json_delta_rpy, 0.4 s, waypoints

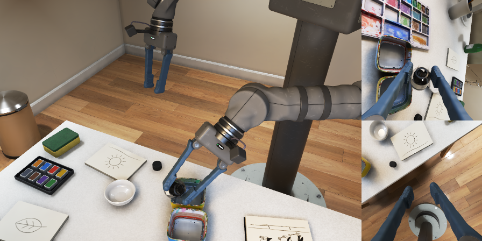R 632 -125 175, 27 10 -96, 4 -99 -9, 37. L 791 192 110, 72 -11 -68, 47 -64 61, 39. Camera 1085 577 671, -49 -63 -60, -78 62 -1

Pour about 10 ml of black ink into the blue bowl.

{"right": {"position": {"x": 0.0, "y": 0.1, "z": -0.1}, "rotation": {"roll": 0.0, "pitch": 0.1, "yaw": 0.0}}, "left": {"position": {"x": 11.2, "y": 7.6, "z": -5.8}, "rotation": {"roll": -16.0, "pitch": 6.4, "yaw": 8.5}, "grip": 0.00}}
